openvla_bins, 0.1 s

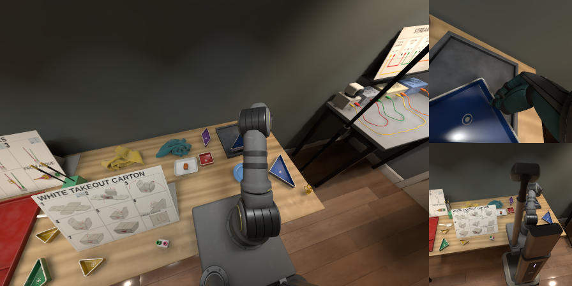R 212 -48 895, -16 78 61, 11 -60 79, 0, tips 17 33 104, 17 44 105, 4 41 104. Base. Camera 748, 0 -61 -79

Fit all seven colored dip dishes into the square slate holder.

128 131 132 128 128 128 0 128 128 128 128 128 128 128 128 128 128 128 128
